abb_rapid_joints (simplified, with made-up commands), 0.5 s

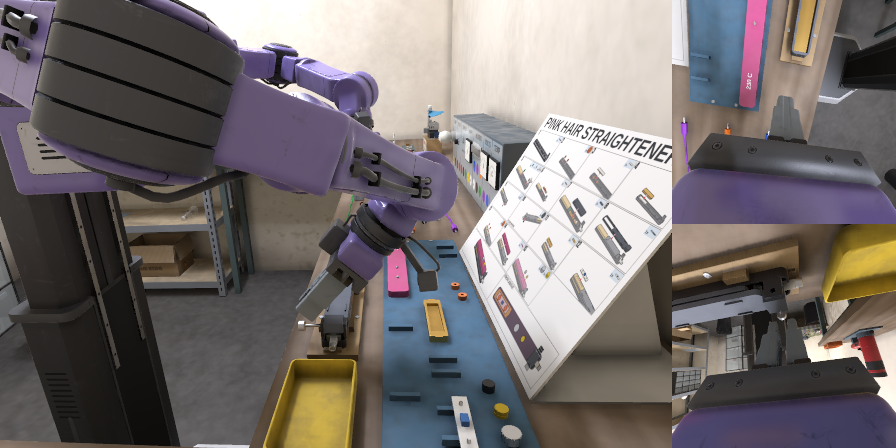R joints 79 43 74 102 78 110 21, 327 -158 68, -67 2 -74, -3 -100 0, 13. L joints 94 75 71 130 73 72 -60, 380 195 121, 0 -34 -94, -100 2 0, 0. Torso joints 784. Base. Camera 423 -661 348, -10 94 -32, 99 9 -7
T_ROB_R: MoveAbsJ [79.5,43.0,73.9,101.8,78.1,110.2,21.4], v10, fine, tool0;
T_ROB_R: g_MoveTo 12.7;
T_ROB_L: MoveAbsJ [93.6,74.8,70.6,129.7,73.4,71.9,-59.9], v10, fine, tool0;
T_ROB_L: g_MoveTo 0.0;
Set_torso [784.0];
Set_base [0.0,0.0,0.0];

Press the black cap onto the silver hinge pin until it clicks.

T_ROB_R: MoveAbsJ [84.6,51.0,75.6,113.4,66.1,99.6,31.6], v100, fine, tool0;
T_ROB_R: g_MoveTo 27.7;
T_ROB_L: g_MoveTo 0.1;
